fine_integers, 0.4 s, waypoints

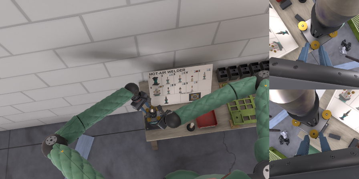R 555 8 212, 35 23 -91, 54 -84 0, 28. L 650 65 212, -35 -24 -91, -54 84 -1, 28. Camera 209 124 1621, 39 -2 -92, -32 -94 -11
55512,807,21173,-28310,-8362,-6265,2830,65011,6523,21166,7682,-26075,1841,2821

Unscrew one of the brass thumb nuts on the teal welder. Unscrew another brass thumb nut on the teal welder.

56025,888,21272,-28291,-8357,-6306,2822,64614,6466,21224,7687,-26084,1854,2821
